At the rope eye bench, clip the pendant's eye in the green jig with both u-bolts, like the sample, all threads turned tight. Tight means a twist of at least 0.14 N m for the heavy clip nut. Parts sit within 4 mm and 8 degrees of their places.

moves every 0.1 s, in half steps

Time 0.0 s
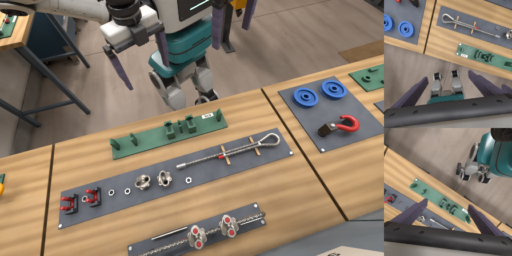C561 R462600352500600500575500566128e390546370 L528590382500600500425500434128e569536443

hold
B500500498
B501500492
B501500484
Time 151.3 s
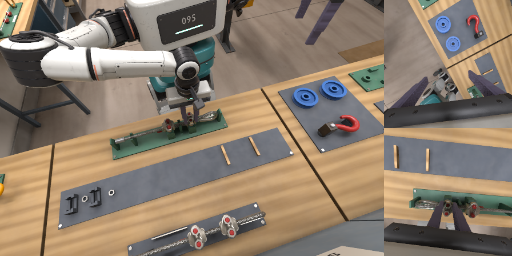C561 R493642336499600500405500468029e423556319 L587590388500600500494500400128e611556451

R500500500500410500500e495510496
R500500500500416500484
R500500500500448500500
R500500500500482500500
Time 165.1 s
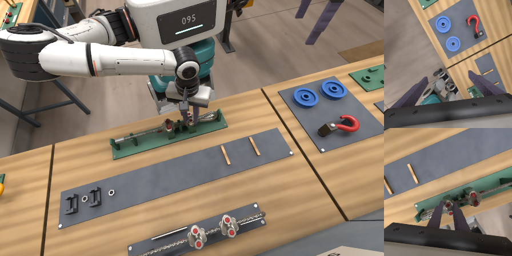C561 R493642336499600500403499523029e424553321 L587590388500600500494500400128e611556451

hold
hold
R500502500500462500500
R500502500500422500500
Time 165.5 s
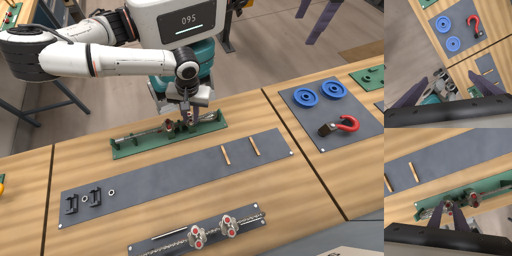C561 R493642336500600500401500511029e423554320 L587590388500600500494500400128e611556451

R500502500500410500500
R500502500500410500500
R500500500500410500500e498510496
R500500500500416500472
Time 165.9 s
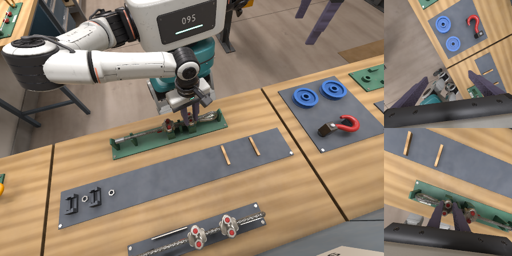C561 R493643336500600500416500445029e423557319 L587590388500600500494500400128e611556451

R500500500500448500500
R500500500500482500500
hold
hold
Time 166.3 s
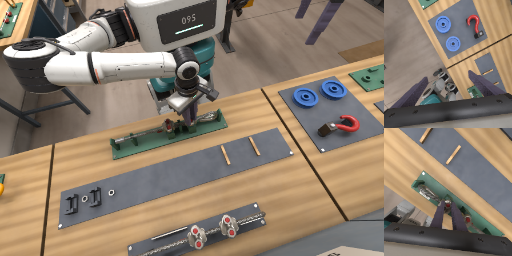C561 R493643336500600500432499427020e423558318 L587590388500600500494500400128e611556451

hold
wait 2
R500500500500538500500
R500500500500572500500
R500500500500552500500
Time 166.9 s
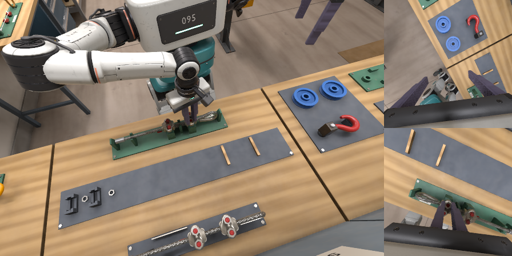C561 R493643336500600500412499452019e423558319 L587590388500600500494500400128e611556451

hold
R500500500500504500500
hold
R500500500500508500500
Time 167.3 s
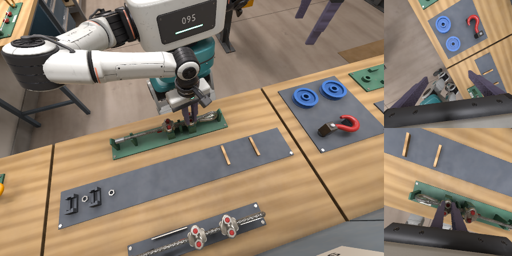C561 R493643336500600500411499455019e423557319 L587590388500600500494500400128e611556451

R500500500500540500500e499488504
R500500500500568500500
R500500500500550500500
R500500500500520500500
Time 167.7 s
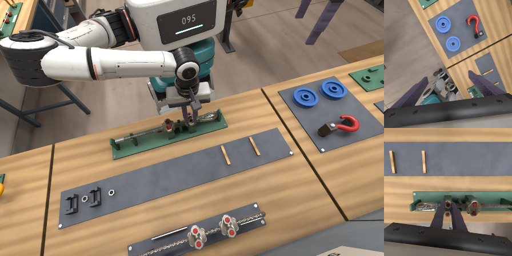C561 R493643336500600500401500487020e423555319 L587590388500600500494500400128e611556451

hold
hold
R500500500500502500510
R500500500500500500509
hold
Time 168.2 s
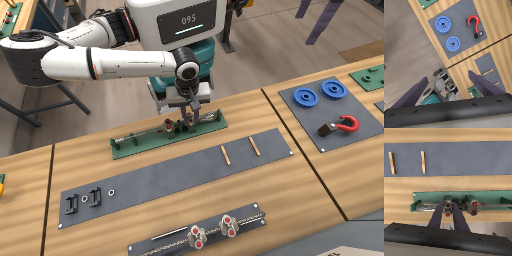C561 R493643336500600500401500488030e423555320 L587590388500600500494500400128e611556451

hold
hold
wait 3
R498488506500484500500
R497478513500464500500
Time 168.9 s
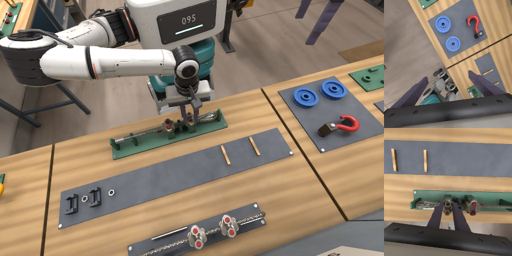C561 R493641337500600500402500479029e423555320 L587590388500600500494500400128e611556451

R495484522500444500500
R492496525500434500500
R493500520500442500500
R496500517500454500500e503502500
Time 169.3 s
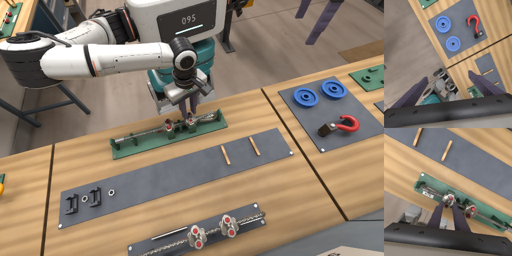C561 R492640342500600500421500439029e422556319 L587590388500600500494500400128e611556451

R497504513500466500500e502496501
R498508509500476500500e501502498
R499512504500486500500
R499516502
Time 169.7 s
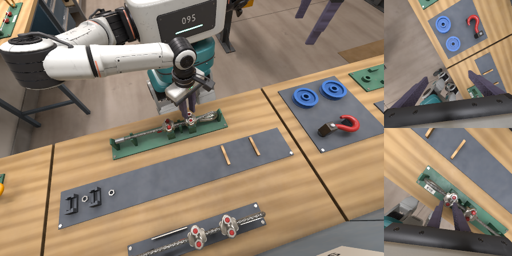C561 R491642343500600499432499427029e422557319 L587590388500600500494500400128e611556451

R500512500
hold
hold
R500500500500500500472
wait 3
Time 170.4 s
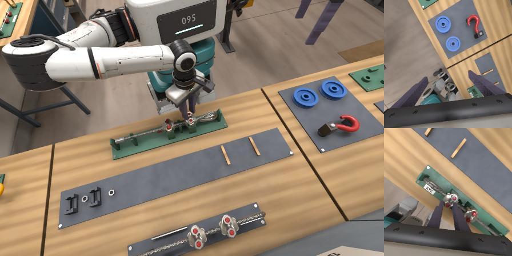C561 R491643343500600499432500427026e423557319 L587590388500600500494500400128e611556451

hold
hold
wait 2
R498500499500538500500
R498500499500572500500
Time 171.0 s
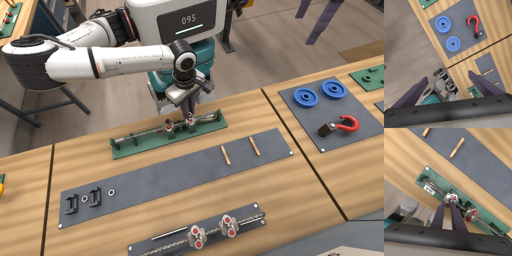C561 R491643343500600500429500430019e423557319 L587590388500600500494500400128e611556451

R500500500500554500500
hold
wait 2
R498500499500502500510
hold
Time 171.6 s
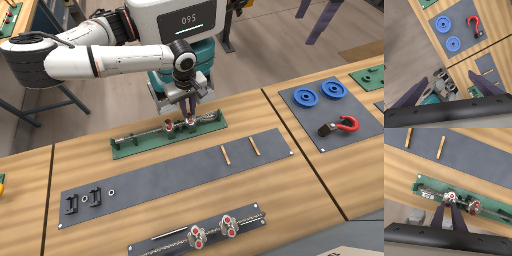C561 R491643343500600500411500454021e423556319 L588590388500600500494500400128e611556451

hold
hold
hold
hold
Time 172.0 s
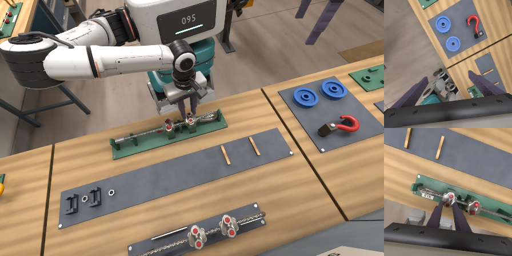C561 R491643343500600500411500455031e422556319 L587590388500600500494500400128e611556451

hold
hold
R495474493500496500500
R482450482500488500500
R452462451500466500500
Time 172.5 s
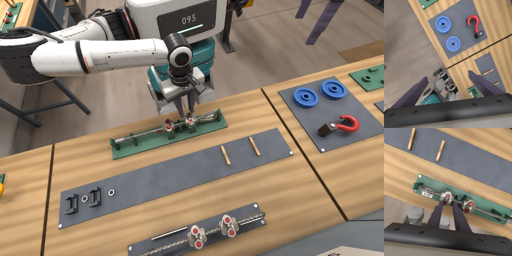C561 R488636340500600500415500448031e419555320 L588590388499600500494500400128e611556451

R423490423499444502500e402528513
R410502409499434502500e392538521
R407502406502432501500e397542528
R407502406500432503500e413540531
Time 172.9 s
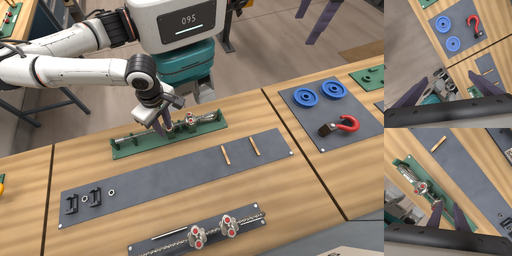C561 R468636320500600500450501414031e396563325 L587590388499600500494500400128e611557451

R408502408499432502500e423536534
R408502405499432502500e437532533
R408504405499432502500e451528529
R409504406499432502500e463522524
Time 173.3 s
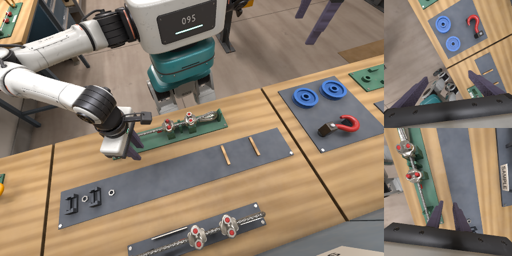C561 R450636302501600500493501400031e381570332 L587590388499600500494500400128e611557451

R409502406499432502500e473518519
R411502407499434502500e485512511
R413504411497436500500
R426512423496446502500
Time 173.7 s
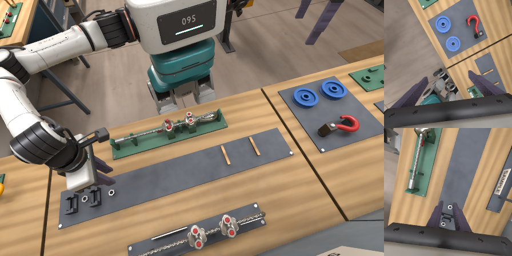C561 R428637280501600501546500411031e377574335 L587590388500600500494500400128e611557450

R443524440497458503500
R470536464499474502500
R489542485
R498536496
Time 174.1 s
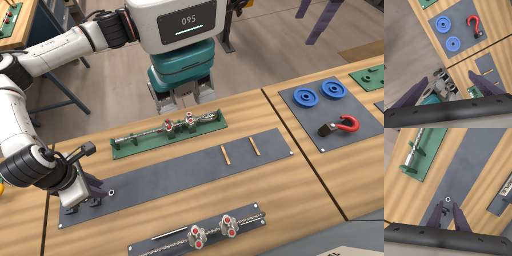C561 R422645274501600501560500420031e377576335 L587590388500600500494500400128e611557450

R501524498
R503514500
R502510501
R500508500
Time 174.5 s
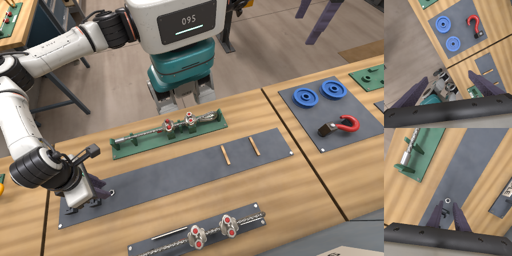C561 R422648274500600500559500420031e377577334 L587590388500600500494500400128e611557450

hold
hold
hold
R500508500500478500500
R500518500500458500500
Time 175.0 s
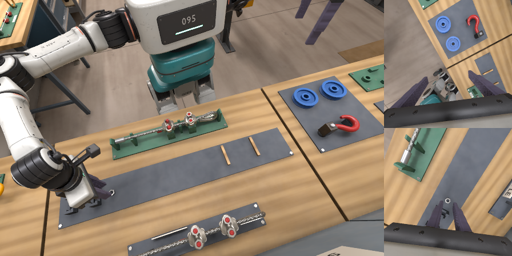C561 R422649274500600500565500424031e377577334 L587590388500600500494500400128e611557450

R500524500499456502500
R500526500499464502500
R500532503500478500500e501500498
R499538502
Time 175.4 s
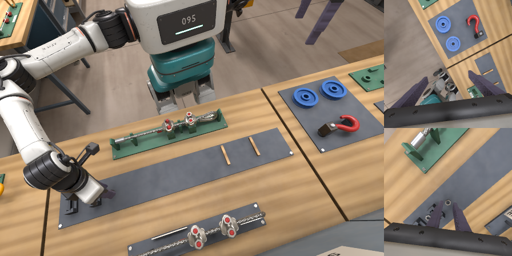C561 R422656274500600500583500444031e377579334 L587590388500600500494500400128e611557450

R500530500
R500522500
R501512498
R500504500500500500469
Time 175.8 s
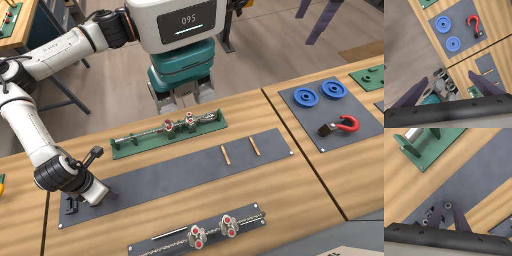C561 R422661274500600500583500444031e378579333 L587590388500600500494500400128e611557451

hold
R500500500
hold
hold
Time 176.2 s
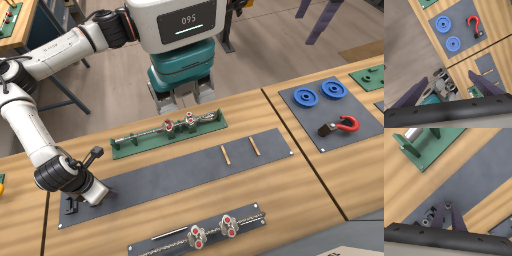C561 R422661274500600500583500444019e378580333 L587590388500600500494500400128e611556451

hold
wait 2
R500470500
R500434500
R500404500
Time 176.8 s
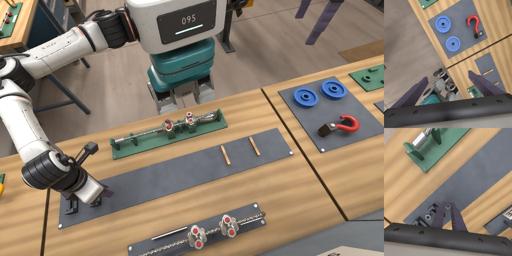C561 R422654274500600499583500444019e377578334 L587590388500600500494500400128e611556451

R503388505500498500500
R516390522500488500500
R534408543502472501500
R558448571502454501500e498482506
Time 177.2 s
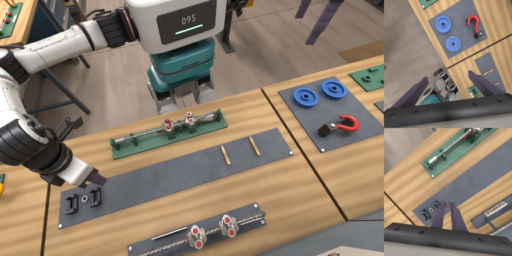C561 R428629281500600499590499457019e377573335 L587590388500600500494500400128e611556451

R575484591502440501500e499486504
R580500600503434500500
R581504602503432500500
R581504602501432498500
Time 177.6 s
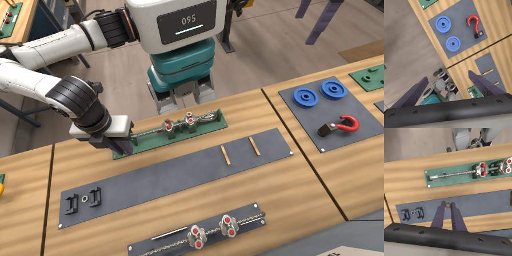C561 R445628303499600499600501506019e377571335 L587590388500600500494500400128e611557450

R581502602503434497500
R581502599504436498500e538474474
R579502595503438500500
R570502584503444500500
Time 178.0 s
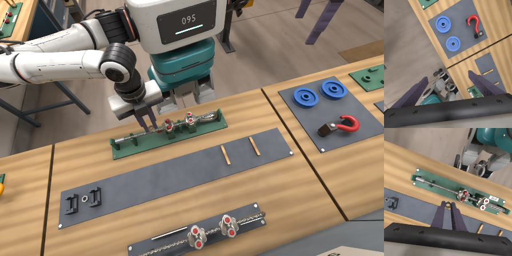C561 R462628324499600499585501552019e386566330 L587590388500600500494500400128e611556450

R558502574501452498500
R547504559503462497500
R534508543501472498500
R520512523503484500500
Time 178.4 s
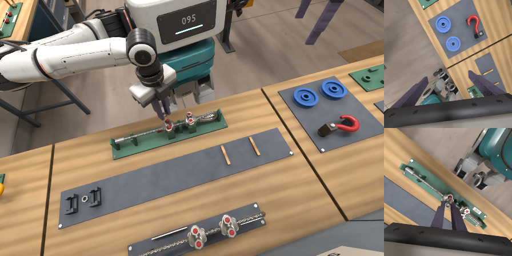C561 R471629334500600499570501571019e396563324 L587590388500600500494500400128e611556450

R506516508
R502516501501500498500e500502500
R500512500e499498502
R501506498
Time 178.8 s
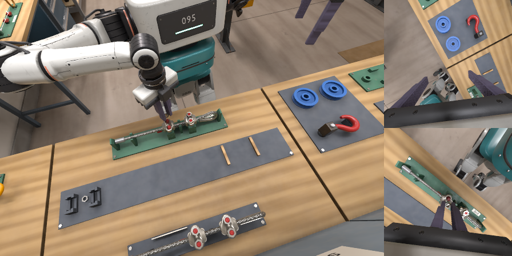C561 R472633335500600500568500573019e397563324 L587590388500600500494500400128e611556451

hold
hold
hold
R495516506
R492532512
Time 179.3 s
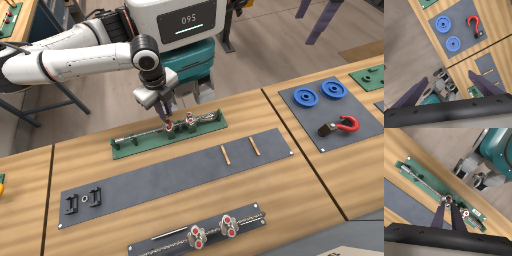C561 R471634336500600500568500573019e397564324 L588590388500600500494500400128e611556451

R495532509
R497524503
R499512502
R500504500
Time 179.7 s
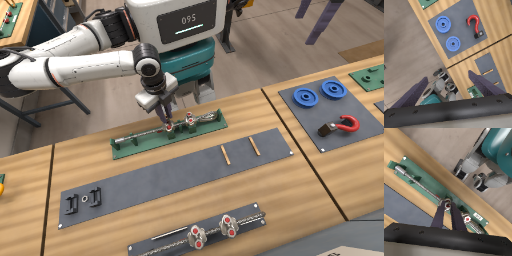C561 R471640337500600500568500573019e397567323 L587590388500600500494500400128e611556451

hold
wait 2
R500502500
R500506500
R500510500
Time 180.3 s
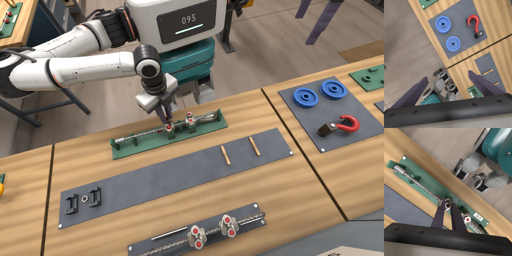C561 R471641337500600500568500573019e397567323 L587590388500600500494500400128e611556451

R500508500
R500500500
hold
hold
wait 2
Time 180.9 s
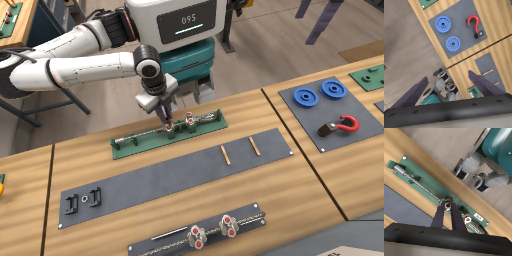C561 R470641337500600500568500573019e397567323 L587590388500600500494500400128e611556451

hold
R502500501500548500500
R502500501500594500500
R502500501500608500500e506486502
